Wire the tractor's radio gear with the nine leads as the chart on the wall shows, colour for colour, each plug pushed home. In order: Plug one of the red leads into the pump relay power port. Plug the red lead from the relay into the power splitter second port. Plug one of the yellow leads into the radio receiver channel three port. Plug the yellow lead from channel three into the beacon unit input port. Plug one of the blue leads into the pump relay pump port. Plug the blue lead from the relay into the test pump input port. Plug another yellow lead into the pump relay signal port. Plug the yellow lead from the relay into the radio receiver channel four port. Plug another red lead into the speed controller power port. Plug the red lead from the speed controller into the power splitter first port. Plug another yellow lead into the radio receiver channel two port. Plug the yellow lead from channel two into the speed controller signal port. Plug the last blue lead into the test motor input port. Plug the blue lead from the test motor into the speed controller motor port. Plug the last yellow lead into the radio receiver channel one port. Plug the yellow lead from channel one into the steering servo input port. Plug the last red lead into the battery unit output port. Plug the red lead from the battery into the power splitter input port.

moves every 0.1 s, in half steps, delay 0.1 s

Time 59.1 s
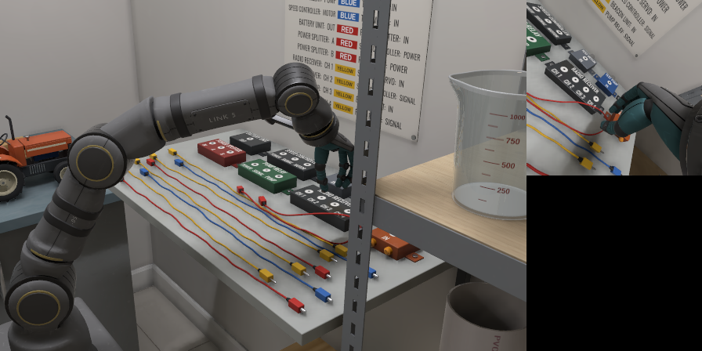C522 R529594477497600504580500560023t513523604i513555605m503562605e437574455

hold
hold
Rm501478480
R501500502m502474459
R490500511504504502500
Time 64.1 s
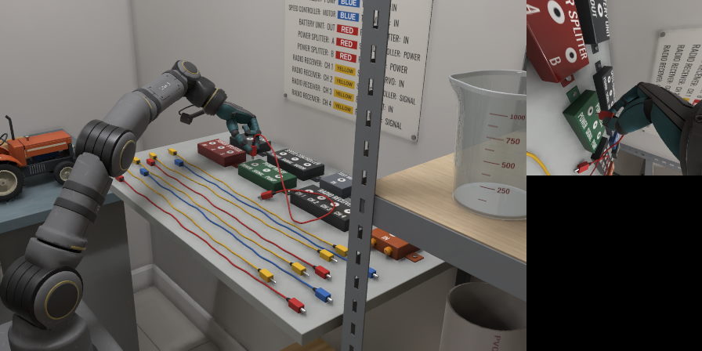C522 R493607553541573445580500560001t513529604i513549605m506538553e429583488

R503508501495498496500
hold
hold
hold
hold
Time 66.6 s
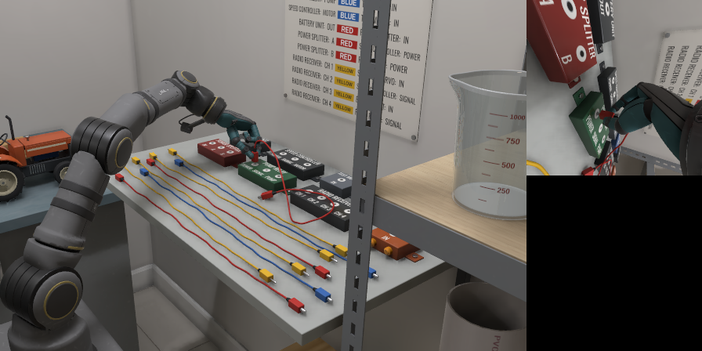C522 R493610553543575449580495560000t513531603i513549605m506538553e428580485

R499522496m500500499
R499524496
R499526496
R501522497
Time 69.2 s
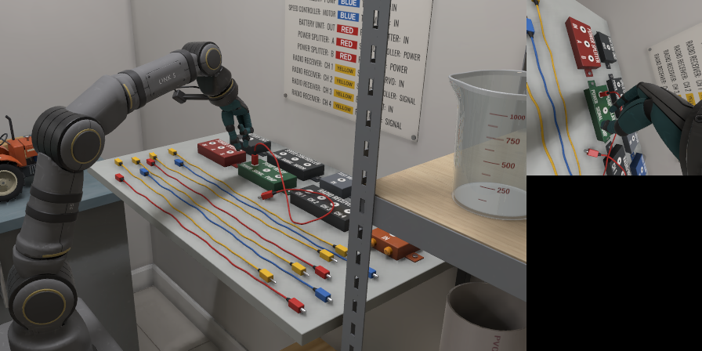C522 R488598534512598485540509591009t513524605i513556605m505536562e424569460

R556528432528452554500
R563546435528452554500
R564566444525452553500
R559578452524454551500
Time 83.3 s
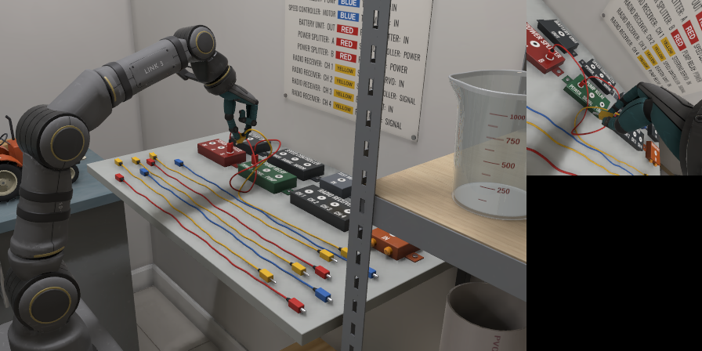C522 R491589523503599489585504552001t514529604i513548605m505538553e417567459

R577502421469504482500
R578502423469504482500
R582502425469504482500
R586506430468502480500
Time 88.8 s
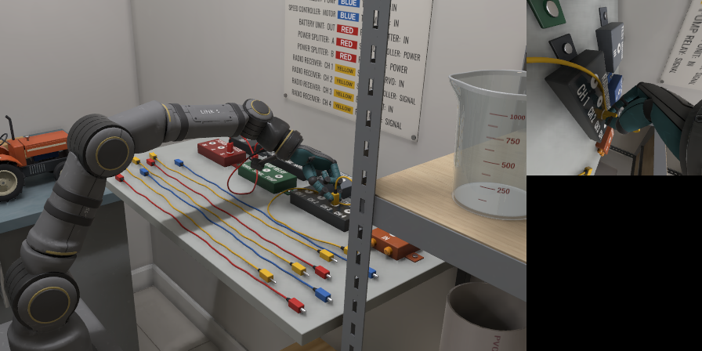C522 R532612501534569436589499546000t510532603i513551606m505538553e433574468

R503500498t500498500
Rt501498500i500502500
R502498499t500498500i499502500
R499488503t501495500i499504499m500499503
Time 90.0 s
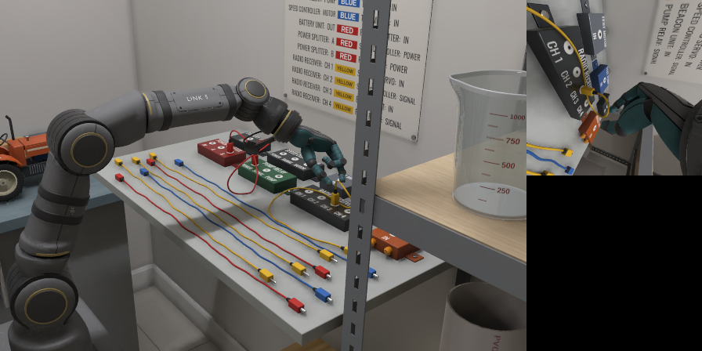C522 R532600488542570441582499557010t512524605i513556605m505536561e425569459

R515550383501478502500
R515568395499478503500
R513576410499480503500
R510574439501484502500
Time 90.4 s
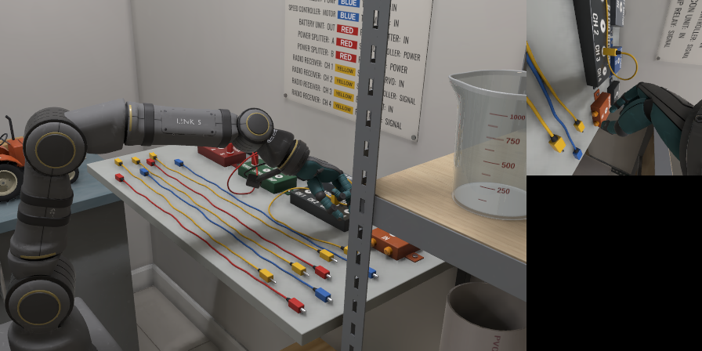C522 R535610469548570447574500567010t512524605i513556605m506536562e419567453

R506562462501488502500
R503546483
R501530494
R499516498500498500500
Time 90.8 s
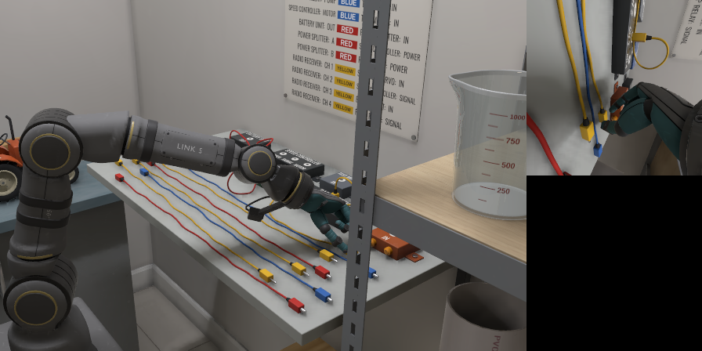C522 R536619465550571450570500571010t512524605i513556605m506536563e420567453

R500506500
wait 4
R501500502
hold
R501502502
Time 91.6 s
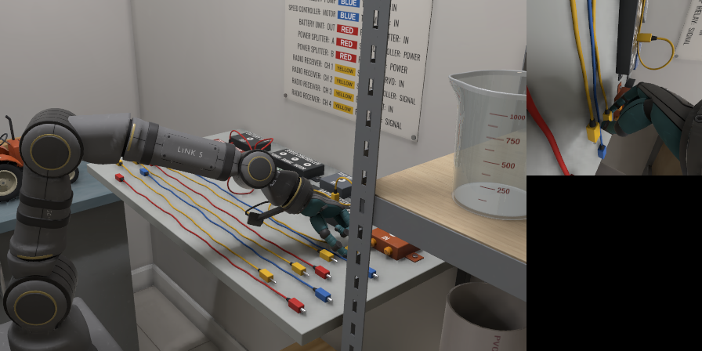C522 R535620465551570451570500572010t512524605i513556605m506536563e420567452

hold
hold
hold
R500498500t501503500i500498500
R498498501500502500500t501505500i500496500
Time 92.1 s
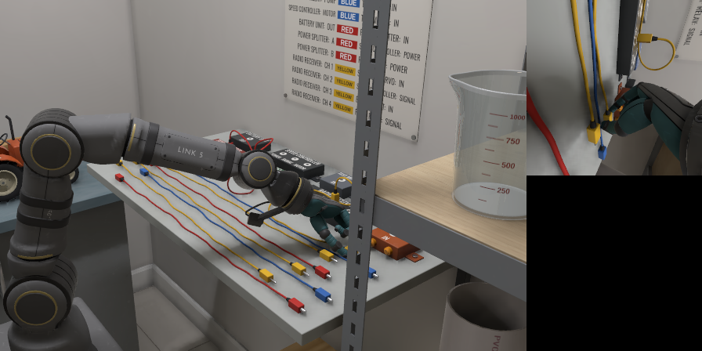C522 R535620465551570451570500572009t512524605i513555605m506536563e420567453

Rt501505500i500496500
Rt500505500i500496500
Rt500505500i500495500
Rt500503500
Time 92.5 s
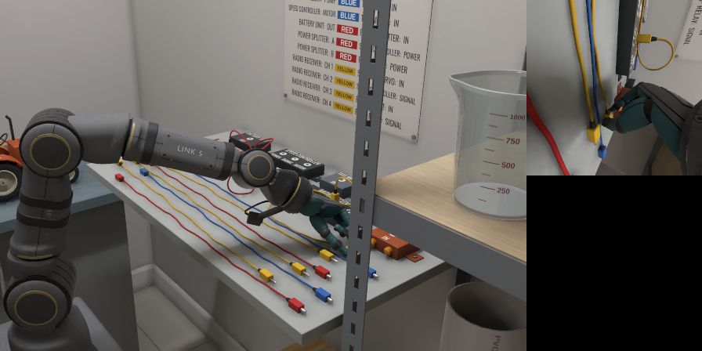C522 R535620465551570450570500571002t513529605i513551606m506536563e420567453

R502492499501500502500t500504499i500496499
R504480495504502502500t501509496i502491496m500500498
R508458490515508505500t502515494i503486494m500500497
R511436483529514508500
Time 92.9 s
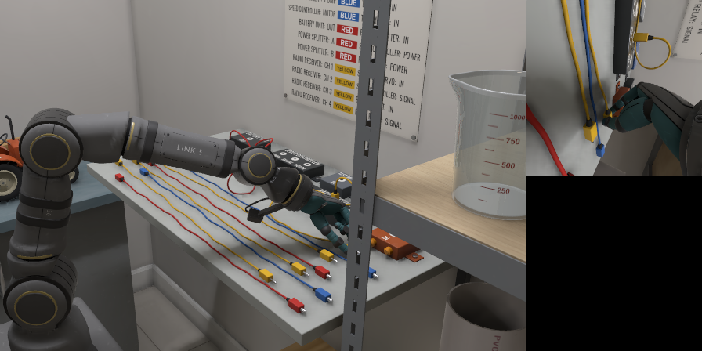C522 R536617464549572451572499570000t513530604i514550605m506536561e420567452

R516424477541520512500m500500497
R521420474552524514500m500500497
R528428477556528516500
R534440483559528517500m500500497
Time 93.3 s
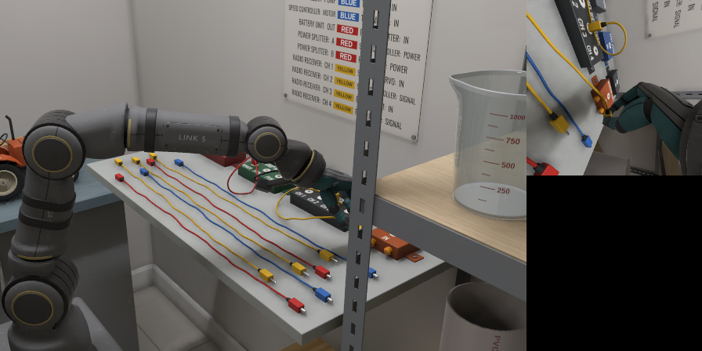C522 R538604461537587468581487557000t513531604i515550605m506536558e424568451

R536456493559530517500
R538470499559530517500
R537484505559530517500t502514495m500500498
R535494506558530515500
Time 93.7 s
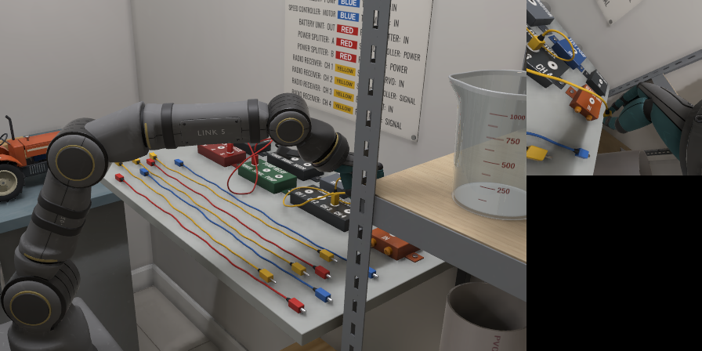C522 R544598461523597495591480536000t513531604i515550605m506536555e433571450

R533498510559530514500
R531500511560530516500m500501498
R532502513560530516500
R532504513559530517500
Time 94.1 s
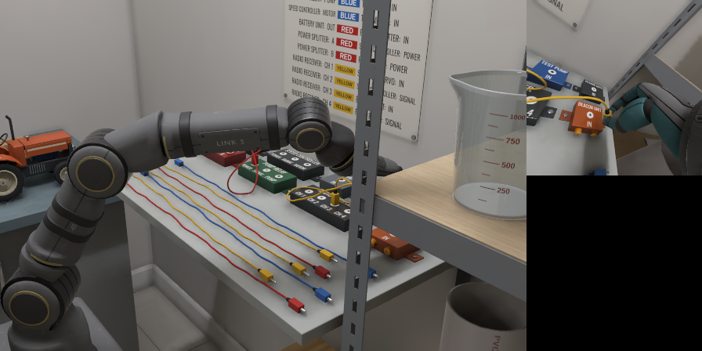C522 R549598464516595527598481511000t513531604i515550605m506537553e440575448

R530512514559530517500
R529520512559530517500
R527534511558528515500
R521542510552526514500
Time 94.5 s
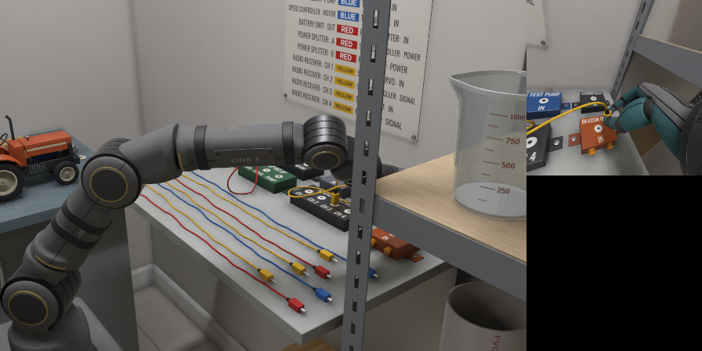C522 R554601467514582555599491488000t513531604i515550605m506537553e445578447

R514542507540520510500
R508530505526514507500
R504518502
Rt504514495
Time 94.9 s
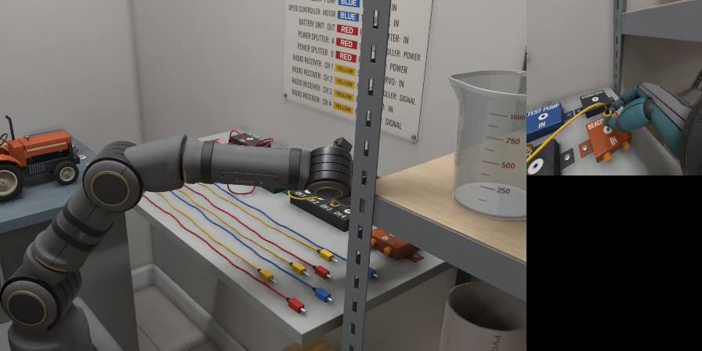C522 R556606469516571569598500478000t513531604i515550605m506537553e445578446

hold
hold
hold
hold
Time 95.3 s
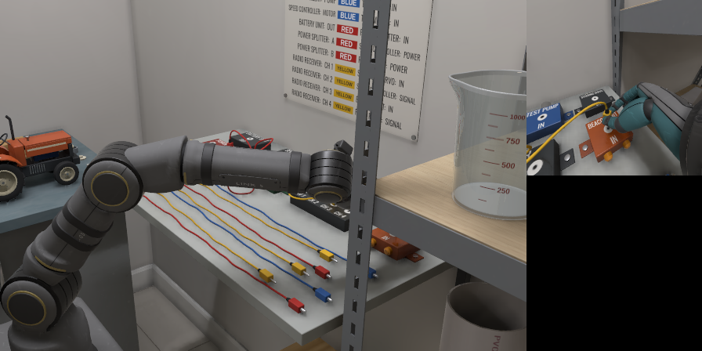C522 R556607468516571569597500478000t515531604i515550605m506537553e445578446

hold
hold
R497500499501500502500
R496502501
R496504501
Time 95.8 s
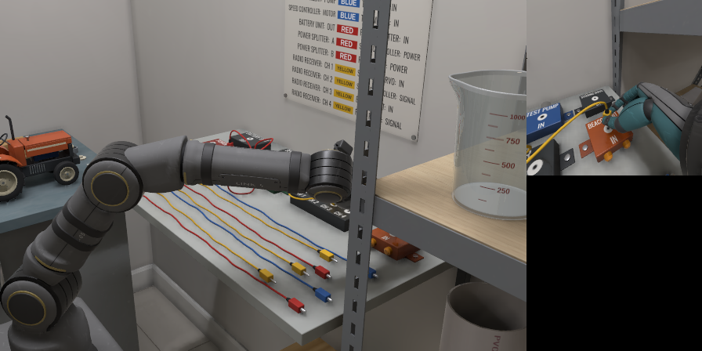C522 R556607468516571569597500478000t515531604i515550605m506537553e445578446

R498506501501500502500
R498510501
R500514500
hold
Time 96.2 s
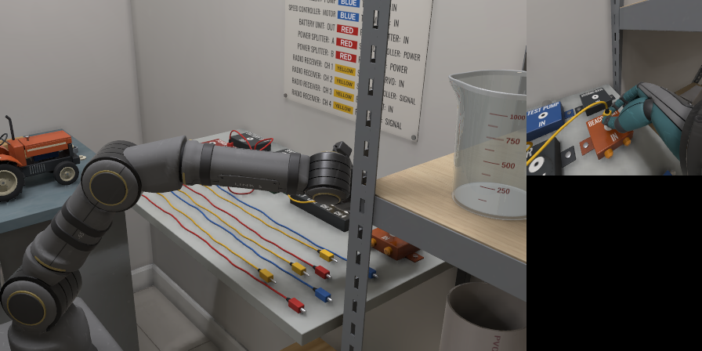C522 R556608469515570569597501478000t515531604i515550605m506537553e444578446

R500506500
hold
hold
hold
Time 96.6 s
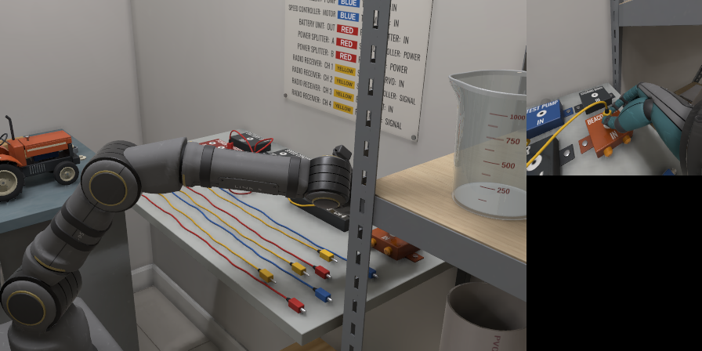C522 R556609468515570569597501478000t515531604i515550605m506537553e444578445

R499506503
R499510503t502521491i503480491
R499516503t502525488i503477488
R499520503i504477489
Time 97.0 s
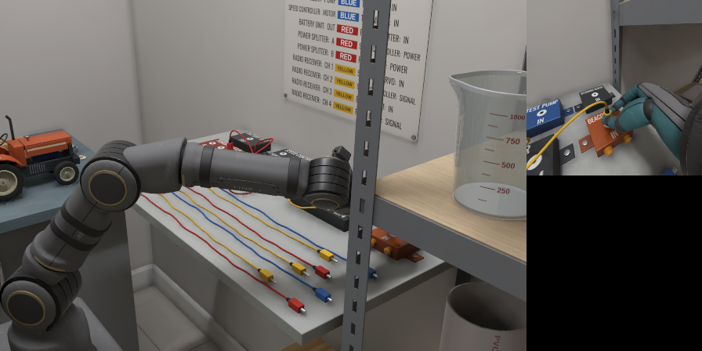C522 R555610468515570570597501478000t515531604i513549605m506537553e444578445

R501524504
R499524506
R499526506
R499528506
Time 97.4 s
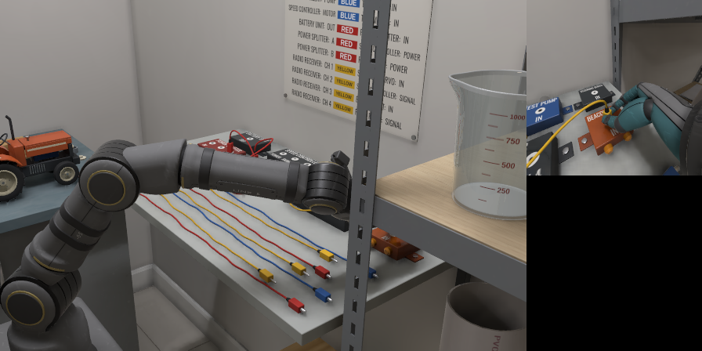C522 R555612469516570570597501477000t516532604i514550605m506537553e444578445

hold
hold
Rt499523489i504475488
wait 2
R501510502t499512496i502487495
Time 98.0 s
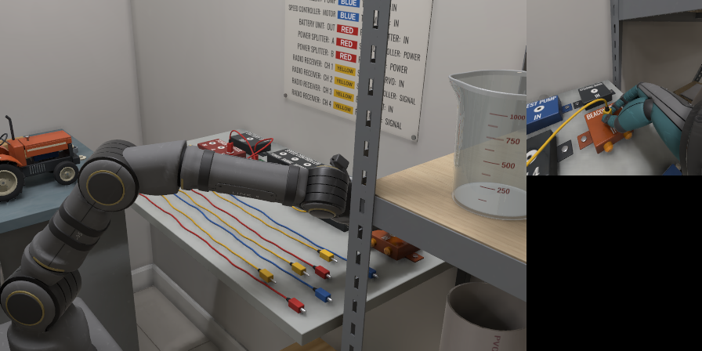C522 R555613469516570570597500477000t517532603i514550605m506537553e444578445

R502502499500500500500t501500500i501500500
Rt500499500i500501500
R503500501t500499500i500501500
Rt500498500i500501500
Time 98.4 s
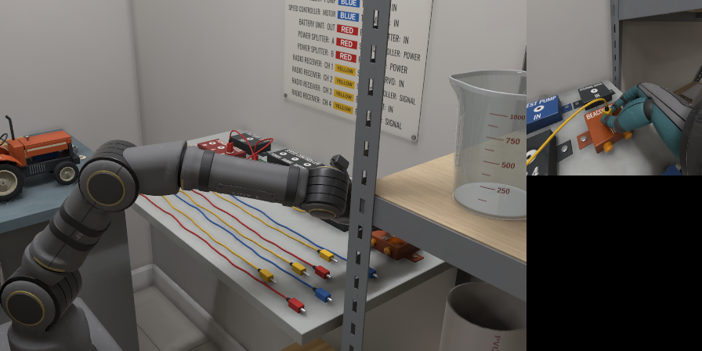C522 R555613468516570570597500477002t517530604i514553605m506537553e444578445

R502498499t500498500i500502500
R499488496t500498500i500503500
R496474491i500501500
R488446489500498500500t499497500m500499503
R478424493500492500500t497496500i499500500m500499506
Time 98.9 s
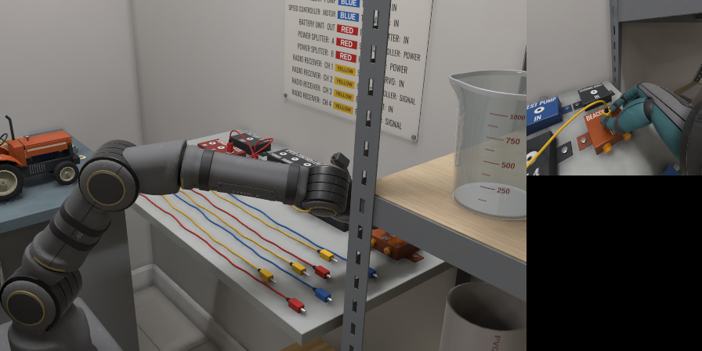C522 R555610468516570570597500477006t517528604i514555605m506537553e443577445

R462410511500486500500m500499507
R446410531500482500500t497498500
R427422560500478500500t498499500m500500504
R411438580500478500500
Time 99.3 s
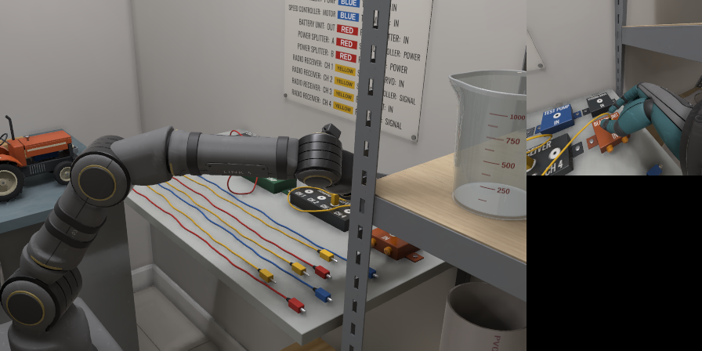C522 R548595470511570571599500485008t514524604i513555605m506536560e438574446

R400458596500476500500
R395474602500476500500m500501501
R392488606498476501500
R391496604498476501500
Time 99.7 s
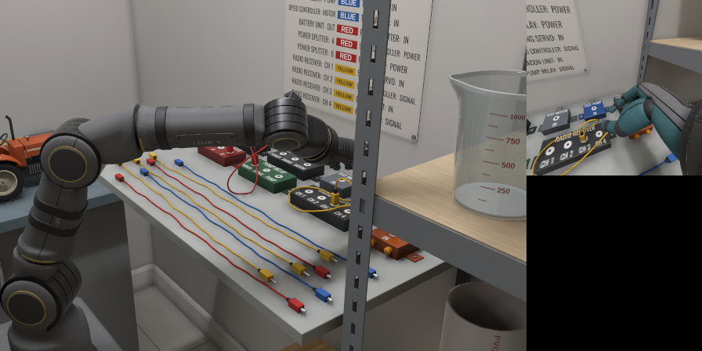C522 R530588486501570572600499499009t513524604i513555605m506536562e424568450

R392498606498476501500
R392500606500476500500
R394500608500476500500
R394500605500476500500
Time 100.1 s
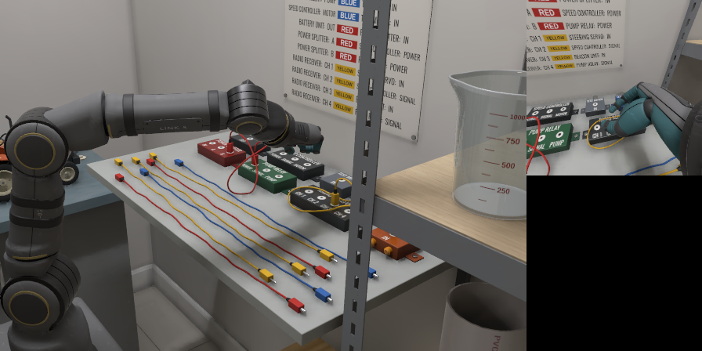C522 R511588504492570571599499513009t513524604i513555605m506537562e411566452

R394500608499476503500
R395500607499476503500
R396500608498476501500
R396502608500476500500e468502506
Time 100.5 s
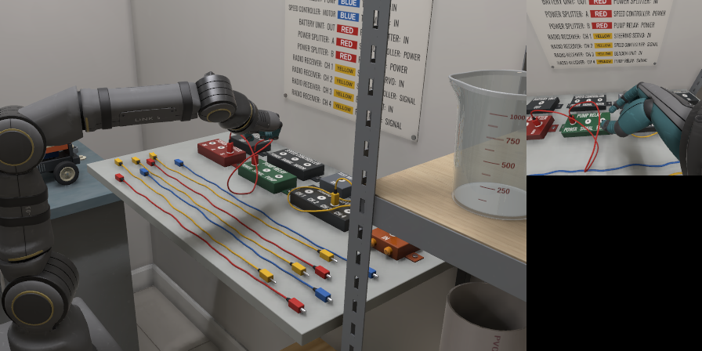C522 R492588523481570569596500526009t513524604i513555605m506537562e403566452

R395508609500476500500e474502508
R397518610500478500500
R396536611500476500500
R397554610501476502500
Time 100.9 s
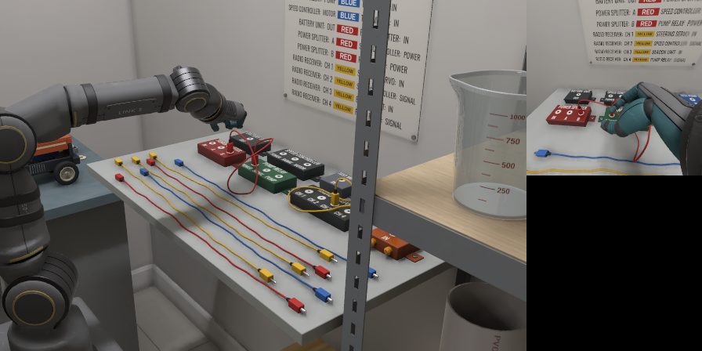C522 R473590542473571565592500539009t513524604i513555605m506537562e400566453

R405576603501476502500
R414594592500478500500
R430598576500478500500
R447596558500478500500
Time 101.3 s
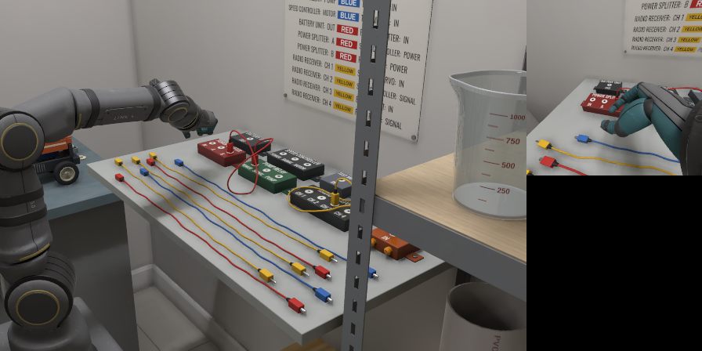C522 R456603559464571560585500552009t513524604i513555605m506537562e404566455

R467582538500482500500
R481568522500486500500
R492546510500492500500
R498530504
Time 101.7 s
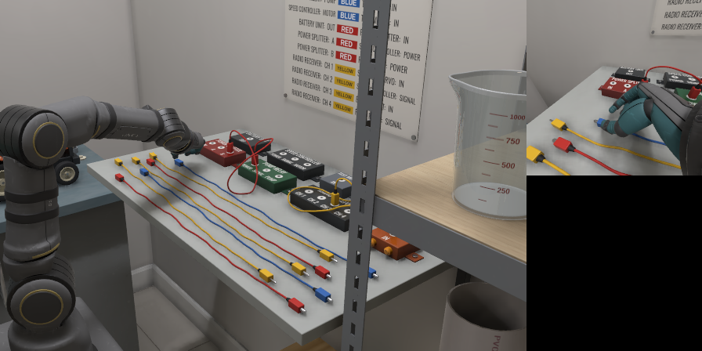C522 R450617566457571556579500561009t513524604i513555605m506537562e411566457

R502514499500498500500
hold
R503502498
Rt499499500
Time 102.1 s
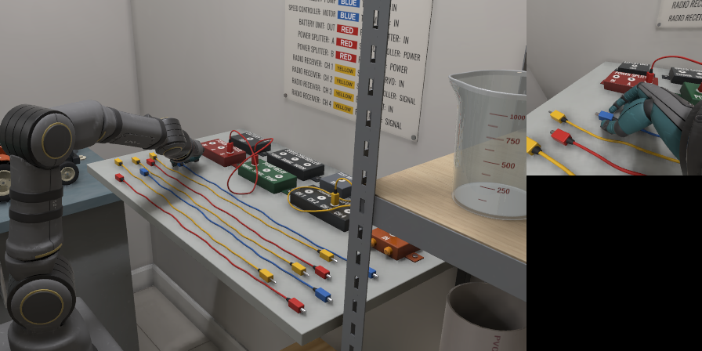C522 R449620566457571556579500562009t513524604i513555605m506537562e412566458

hold
Rt499501500i500498500
Rt499504500i500495500
R500502500
Ri500495500
Rt499504500i500494500
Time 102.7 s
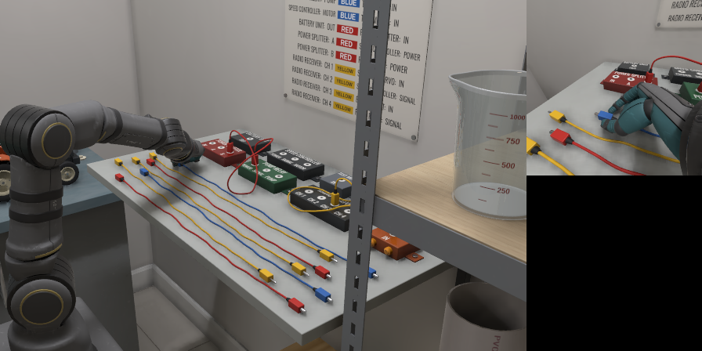C522 R450620566457571556579500562005t514527604i513551606m506537562e412566458

hold
Rt499500500i500497499
Rt500505498i501493497
Rt500511496i502488495m500500497
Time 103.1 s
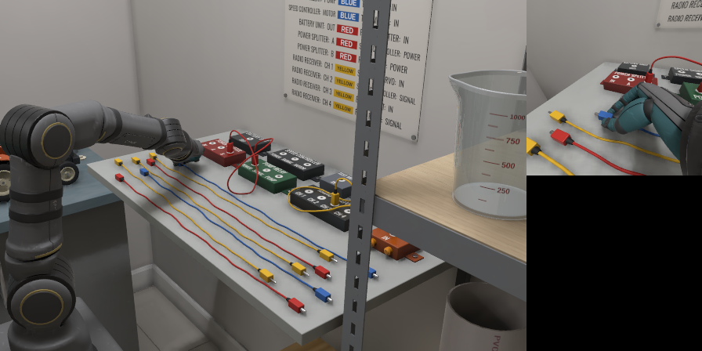C522 R450620566457571556579500562003t513527605i513549606m506537562e412566458

Rt501514495i503485494
hold
Rt500514495m500500497
hold
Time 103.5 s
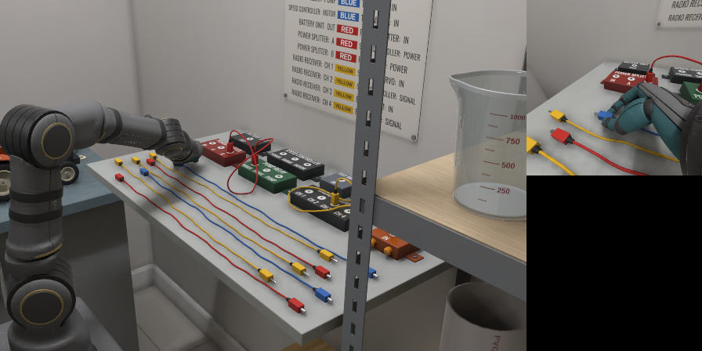C522 R449620566457571556579500562001t514528604i515548605m506537559e412566458

Rm500500497
R501498502
R503490501t500513496m500500498
R505478497498498497500
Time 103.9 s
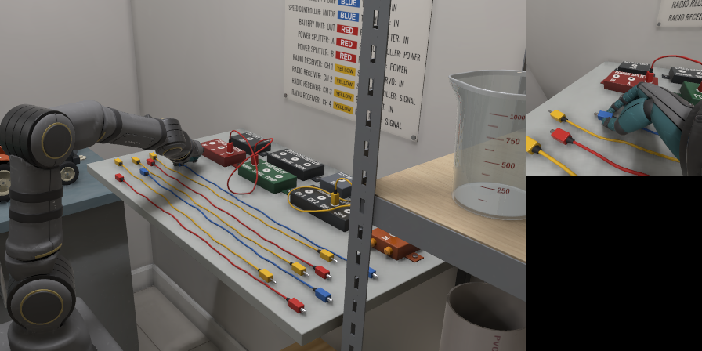C522 R449620566456571555579500562001t513529604i515548605m506537556e412566458

R511456488494494487500t501509497i500490496m500500498
R520434475486488475500t502505499i499494498m500500498
R531412460480482463500m500501498
R542402444475478454500
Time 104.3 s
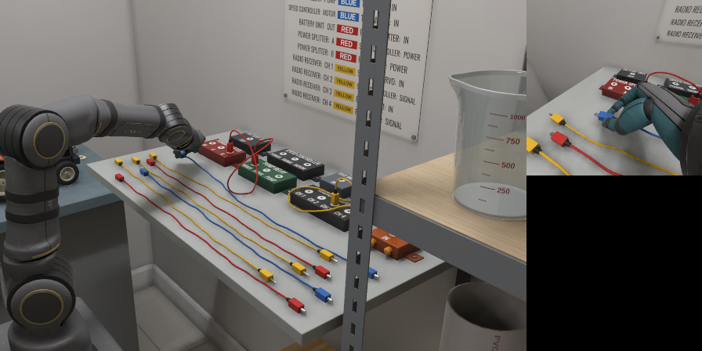C522 R452610563463579548574494567002t513528604i513548605m506537554e409566456

R554402429473476448500t501507498
R563412421472476446500t501509497i501492497
R570426416472476446500t501511497i502491497
R571442415469476446500t501512496i502489496
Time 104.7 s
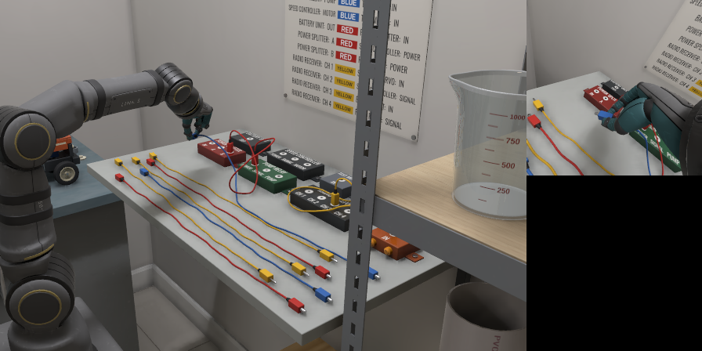C522 R463595549485594531561484578002t514528604i513548605m506538553e405566454

R573460419469474446500t501513496i502488496
R577474421471474448500t501514495i502486494
R584488428472474446500t501511496i502488495
R591502438472476446500t501507498i501493498
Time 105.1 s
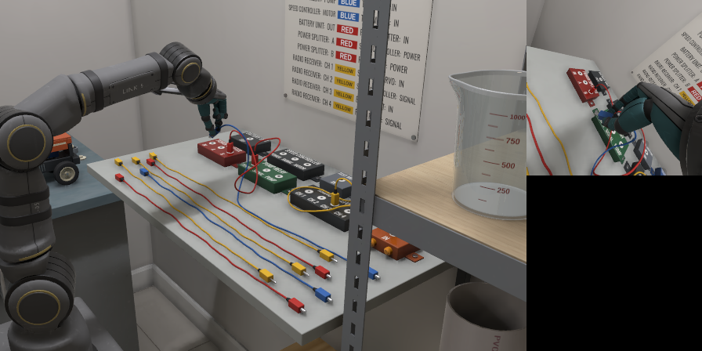C522 R477590535513598514542482589002t514529604i513548605m506538553e405566454

R597518458472476446500t501506498i501495498
R601534479471476448500t501507498i501493498
R596552504469476446500t501509497i502491497
R586566523471474445500t501510497i502489496
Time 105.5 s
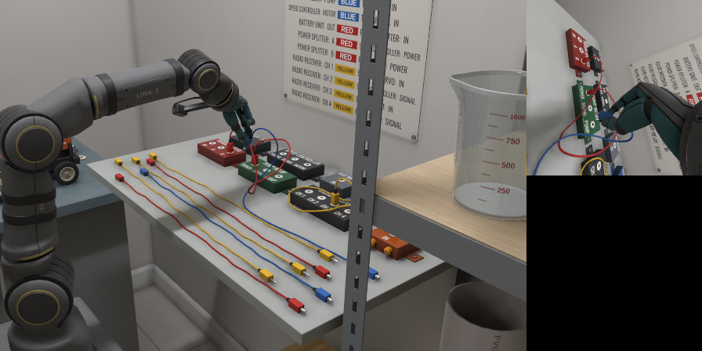C522 R495594530542591502523487596002t514528604i514548605m506538553e411566455

R566572531473476448500t501512496i502488495
R547568529476478451500t501513496i502486495
R526554521482482464500t501514495i502486495
R512538514489488476500
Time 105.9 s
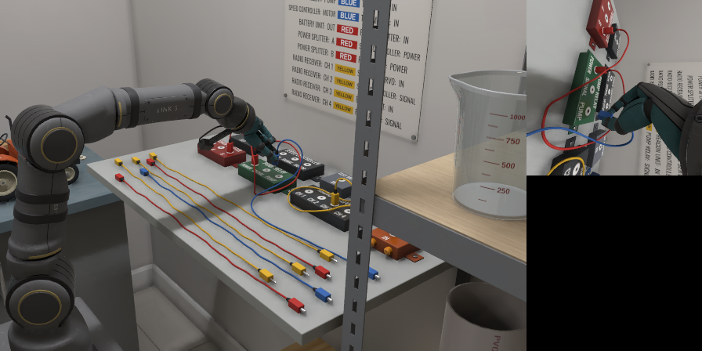C522 R505605534567575496508498600002t514529604i514548605m506538553e417567457

R504520507494494487500t501511496i502488495
Rt500507498i501493497
Rt500505499i500494498
hold
